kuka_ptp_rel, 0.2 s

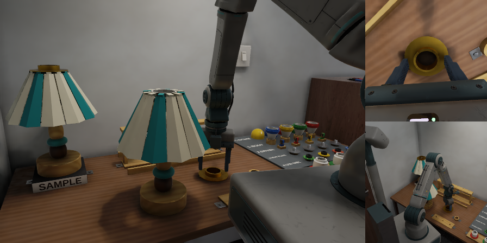R joints -26 46 -10 116 22 19 16, 487 133 814, 1 -1 -100, -30 -95 0, 70. Torso joints 569. Base. Camera -206 389 1157, 94 -21 -26, -21 -98 2

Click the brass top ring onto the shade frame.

PTP_REL {A1 0.50, A2 1.05, A3 0.56, A4 -0.23, A5 0.07, A6 -0.89, A7 -0.41}
